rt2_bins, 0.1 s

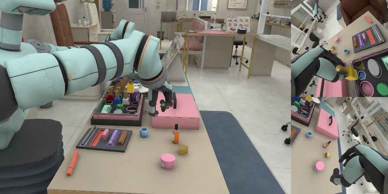R 499 -299 192, 0 0 -100, 76 65 0, 11, tips 14 23 90, 15 56 92, 5 37 62. L 486 113 172, -2 3 -100, -19 98 3, 12, tips 13 -28 105, 18 -52 105, 3 -51 105. Base. Camera 331 -881 466, 20 91 -35, 98 -21 2

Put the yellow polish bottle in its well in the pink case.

0 128 128 128 128 128 128 222 128 128 128 128 128 128 128 128 128 118 143 128 128 128 128 255 128 128 128 128 128 128 128 128 128 128 128 128
